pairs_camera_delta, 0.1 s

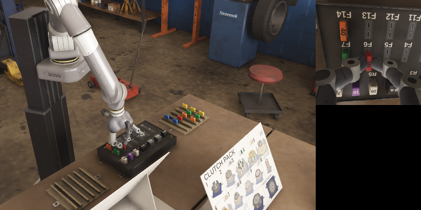R -161 174 1457, 6 81 59, 66 -47 58, 2, tips 0 -13 175, 30 99 175, 0 12 178, -30 102 174. Base. Camera 983, 2 -86 -52

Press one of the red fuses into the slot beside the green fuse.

position x=+0 y=+9 z=+5 grip=-2 thumb thumb_x=+0 thumb_y=+26 thumb_z=-14 index index_x=+0 index_y=+0 index_z=+0 middle middle_x=+0 middle_y=-41 middle_z=-26 ring ring_x=+0 ring_y=+5 ring_z=-4 | base forward=+0 left=+0 turn_left=+0.0
